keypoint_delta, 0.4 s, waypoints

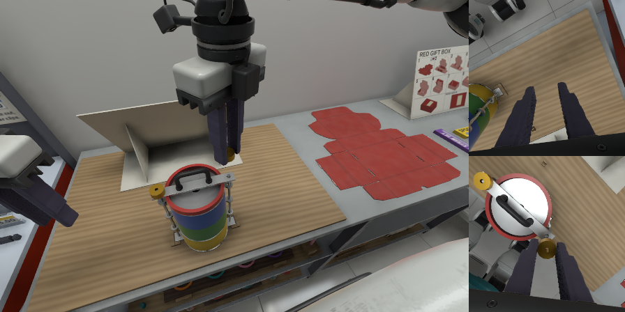R -12 242 255, 0 100 0, 62 0 78, 26. L -308 308 159, 0 100 0, -100 0 3, 34. Base. Head -21 45. Camera 533, 0 71 71, 100 0 0

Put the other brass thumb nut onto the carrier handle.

R500537500522501508480501493 L501500501499499498499500499 E505500
